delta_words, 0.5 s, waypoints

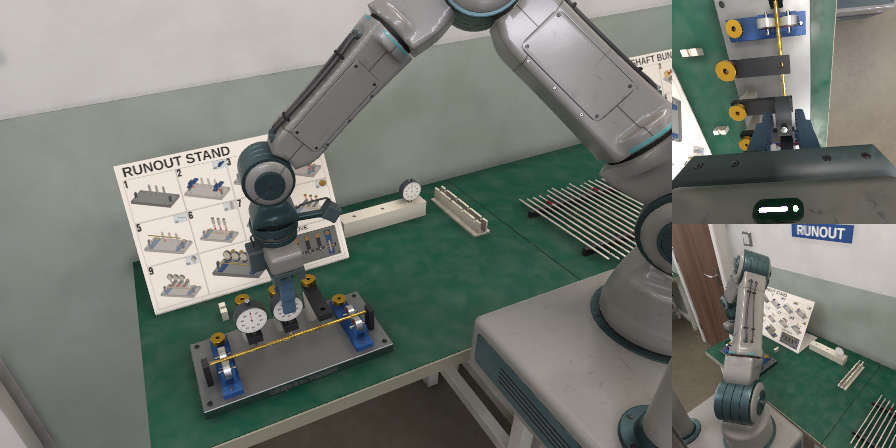R -112 522 590, 0 100 0, 38 0 -93, 28. Base. Camera 668, -3 55 84, 100 6 0

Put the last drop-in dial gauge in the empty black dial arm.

R right 17 up 54 away 28 open 8 B500500500
